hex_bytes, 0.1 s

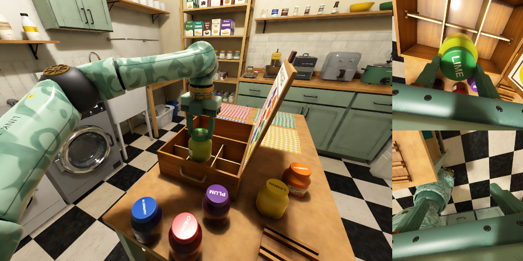R 410 213 -21, -2 100 -5, 91 0 -42, 110. L 13 247 416, -1 100 0, 90 1 -43, 59. Base. Head 25 30. Camera 449, 0 50 87, 100 0 0

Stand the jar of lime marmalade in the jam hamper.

8008008008008008000008008008008008008008CF800800800800800
